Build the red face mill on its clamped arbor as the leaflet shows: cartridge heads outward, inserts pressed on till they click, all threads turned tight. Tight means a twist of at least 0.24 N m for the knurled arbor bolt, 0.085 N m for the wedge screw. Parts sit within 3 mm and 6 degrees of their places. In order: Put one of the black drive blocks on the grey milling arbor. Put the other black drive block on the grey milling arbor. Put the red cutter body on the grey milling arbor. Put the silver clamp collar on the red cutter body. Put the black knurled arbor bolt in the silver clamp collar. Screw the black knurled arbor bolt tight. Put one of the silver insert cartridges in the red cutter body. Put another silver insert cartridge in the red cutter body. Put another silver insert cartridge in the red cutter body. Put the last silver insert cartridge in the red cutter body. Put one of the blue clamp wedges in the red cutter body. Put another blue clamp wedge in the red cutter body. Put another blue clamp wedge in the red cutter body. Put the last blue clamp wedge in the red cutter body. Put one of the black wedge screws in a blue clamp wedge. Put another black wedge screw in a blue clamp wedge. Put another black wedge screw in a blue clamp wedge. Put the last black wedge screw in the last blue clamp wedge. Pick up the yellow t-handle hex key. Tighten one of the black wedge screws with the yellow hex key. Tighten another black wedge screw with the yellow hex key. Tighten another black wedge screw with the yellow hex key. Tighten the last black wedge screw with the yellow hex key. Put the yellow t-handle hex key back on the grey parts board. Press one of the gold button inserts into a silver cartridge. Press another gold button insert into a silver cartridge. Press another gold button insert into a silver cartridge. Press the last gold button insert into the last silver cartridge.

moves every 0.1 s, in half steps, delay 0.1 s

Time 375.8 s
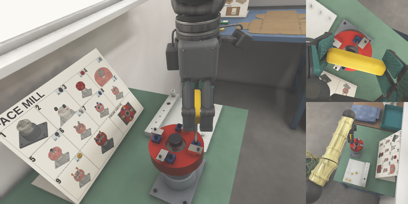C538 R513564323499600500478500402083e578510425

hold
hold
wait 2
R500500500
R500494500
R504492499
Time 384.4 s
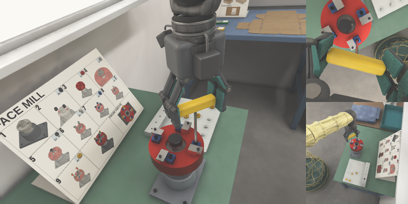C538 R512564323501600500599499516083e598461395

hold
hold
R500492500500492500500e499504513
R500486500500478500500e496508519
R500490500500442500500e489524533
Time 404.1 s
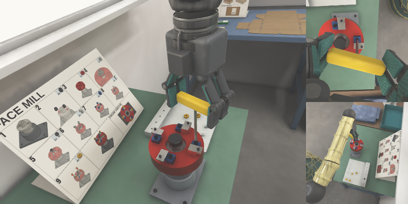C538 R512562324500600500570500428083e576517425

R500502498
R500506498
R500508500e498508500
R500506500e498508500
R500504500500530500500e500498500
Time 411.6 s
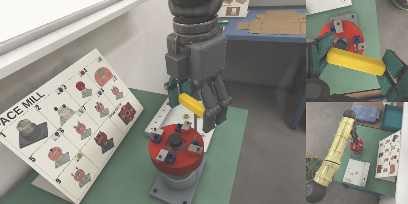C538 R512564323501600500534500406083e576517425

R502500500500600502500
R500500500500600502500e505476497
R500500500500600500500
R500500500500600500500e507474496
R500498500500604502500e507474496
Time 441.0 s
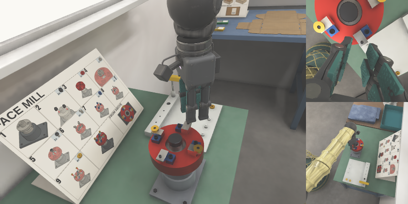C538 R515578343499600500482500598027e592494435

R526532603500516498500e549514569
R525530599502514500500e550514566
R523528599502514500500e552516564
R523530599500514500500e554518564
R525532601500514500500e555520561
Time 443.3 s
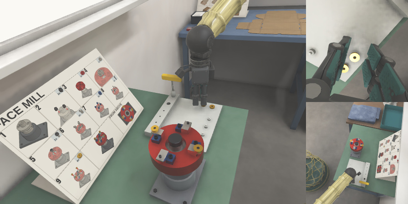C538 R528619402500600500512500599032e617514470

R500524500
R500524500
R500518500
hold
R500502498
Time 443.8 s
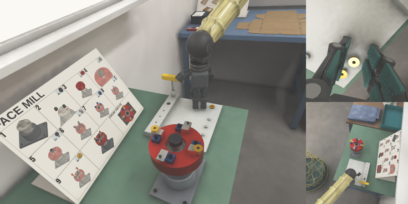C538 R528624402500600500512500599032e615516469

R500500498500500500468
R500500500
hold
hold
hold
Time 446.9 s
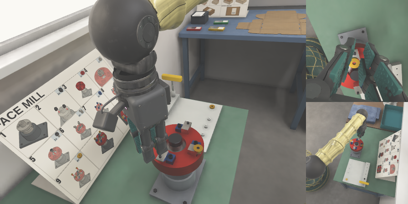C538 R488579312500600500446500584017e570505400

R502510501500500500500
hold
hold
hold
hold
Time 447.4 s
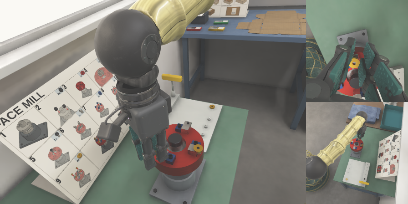C538 R488581313500600500446500584017e570505400

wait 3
R500500500
R500502500
R500506500
R500508500
R500508500
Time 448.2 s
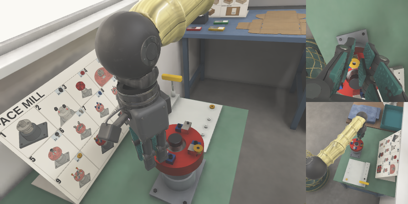C538 R488583313500600500446500584017e569506400

R500508500
R502508500
R500508500
R500508500
R500512500
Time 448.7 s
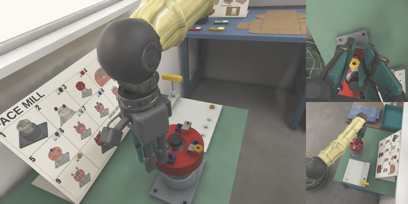C538 R488584313500600500446500584017e569506400

R500512500
hold
hold
R500500500
hold
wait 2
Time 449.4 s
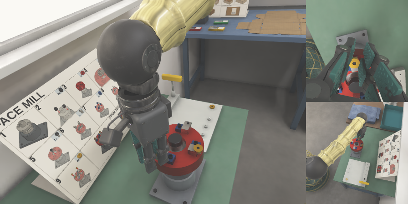C538 R488584313500600500446500584017e569506400

R500500500500500500510
hold
hold
hold
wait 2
R500472500
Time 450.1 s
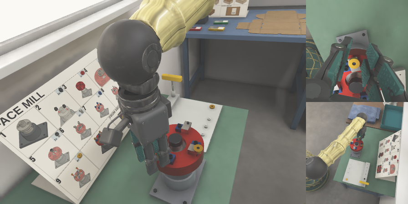C538 R488585313500600500446500584027e569506400

R503442503500498500500e511474502
R515424519500486500500e520468522
R528430541500474500500e529468547
R544470566500462500500e534486576
R556510581500450500500e537506596
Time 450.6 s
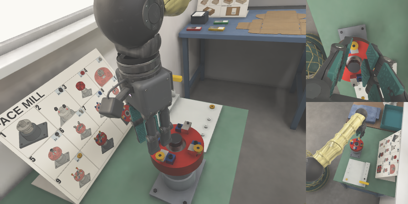C538 R492570319499600500435500576027e575499410

R558530589500446498500e538520602
R560532589500444498500e542524601
R561534586501444498500e545526596
R562534588501446498500e548528593
R560534589500446498500e554530592
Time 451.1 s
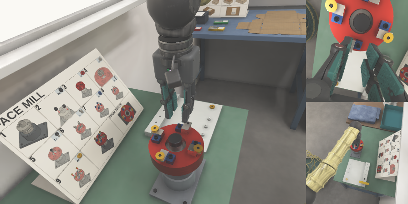C538 R508577343499600500406499534027e588505437

R559532587500446498500e557530587
R559532587502444500500e560530583
R559532587502444500500e564532580
R559534587501446498500e567534577
R560534589500446498500e570534572
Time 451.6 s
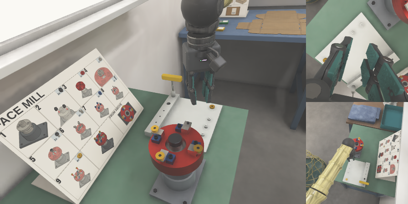C538 R526587370499600500403499477027e605514460

R559532587500446498500e576534571
R559534585501448498505e574534563
R555552578501452498500e568540556
R544568564500460500500e558544546
R528584541500474500500e531544528
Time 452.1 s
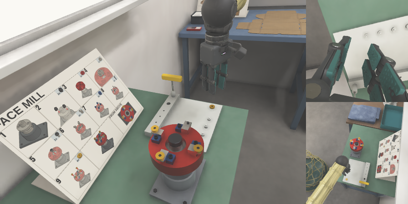C538 R540600392499600499423499436032e624525477

R515594519501486498500e505542511
R503580503e493534504
R500556498e492526502
R500530500e496512501
hold
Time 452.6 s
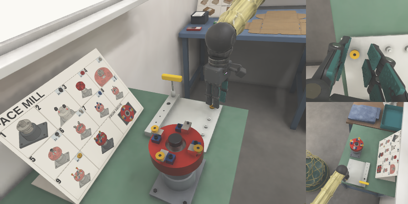C538 R542619395500600500427500431032e624533479

hold
hold
hold
hold
hold
R501512498
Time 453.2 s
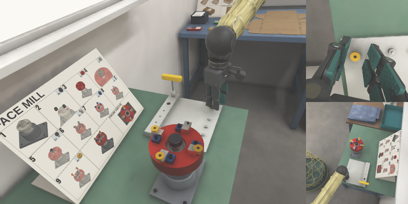C538 R542618395500600500427500431032e624533479

R501524498
R501524498
R500518500
R502510500
hold
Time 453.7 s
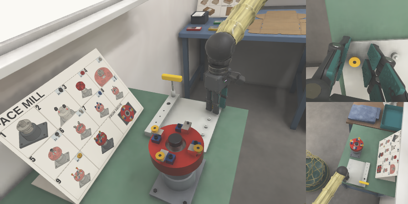C538 R543624394500600500427500431032e623534479

hold
R500498498500500500468
hold
hold
R500500500
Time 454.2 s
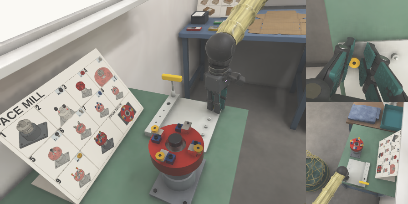C538 R543624394500600500427500431018e623534478

hold
hold
R500474498e507496504
R497446495500498500500
R489426480500484500500
R478418458500470500500e472462476
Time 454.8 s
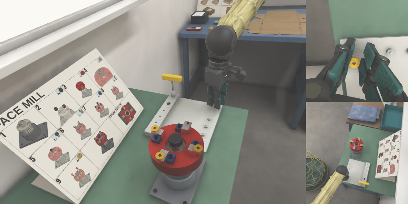C538 R541611391500600500433499426018e623530478

R464426434500454500500e448468461
R455440420500442500500e431472448
R452448417500438500500e427476443
R452446415500438500500e428476439
R454446416500438500500e432480438
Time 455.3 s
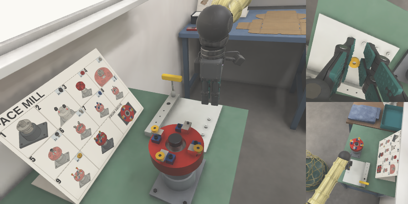C538 R530596372501600500476500403018e606522464

R453446414500436500500e437482439
R451448415499438502500e438484434
R451448415499438502500e441484432
R454448418500438500500e445486433
R458454424500444500500e450490434
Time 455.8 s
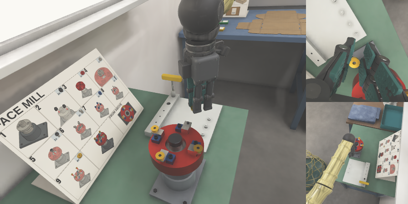C538 R517582349501600500536500407018e589518446

R471484445500460502500e465500455
R485514469500478502500
R493518489498490500500
hold
hold
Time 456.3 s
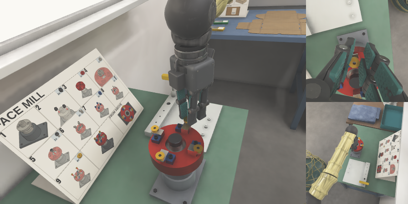C538 R513582341501600499554499416018e583519439

hold
hold
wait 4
R500500500
R502502500
R502504501
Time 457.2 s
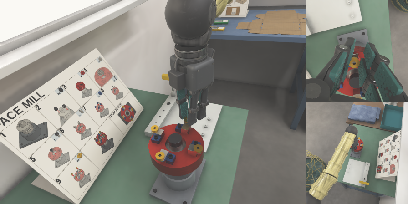C538 R513582341500600499554499416018e584519439

R502506501
R500508500
R500508498
R500508498
R500508500
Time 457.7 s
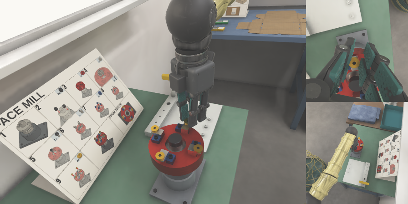C538 R513584341500600499554499416018e583520439

R500508500
R500512500
R500512500
hold
hold
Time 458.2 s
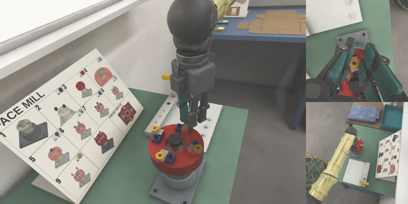C538 R513584341500600499554499416018e584520439

R500500500
hold
hold
hold
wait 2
R500500500500500500510
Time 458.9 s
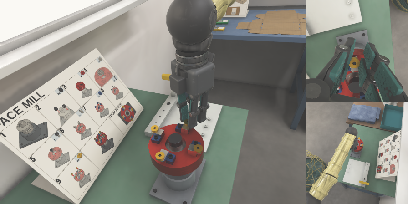C538 R513584341500600499554499416018e584519439

R500500500500500500509
hold
hold
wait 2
R501472498
R505444497502500500512
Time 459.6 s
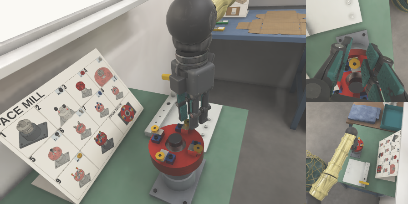C538 R513582341500600499554499416027e584518439

R519428495e513464501
R533430492500500500525e516468507
R543434492e521466510
R549438491500500500519e523466511
R553438488e520468508
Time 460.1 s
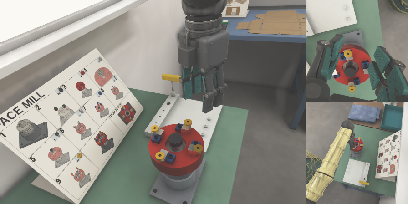C538 R523564339500600500554500416066e589508440

R551442488500500498514
R543450490
R533462492
R519478495
hold
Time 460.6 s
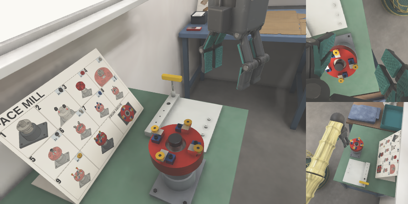C538 R533552337500600499554500416080e593501442

hold
hold
hold
hold
hold
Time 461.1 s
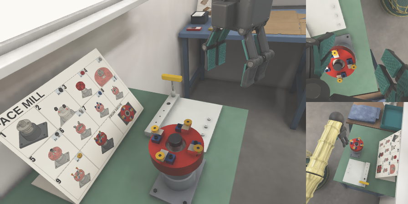C538 R533552337501600499554499416080e593501442

hold
hold
hold
hold
hold
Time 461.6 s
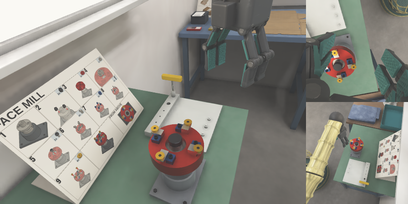C538 R533552337501600499554499416080e593501442

done
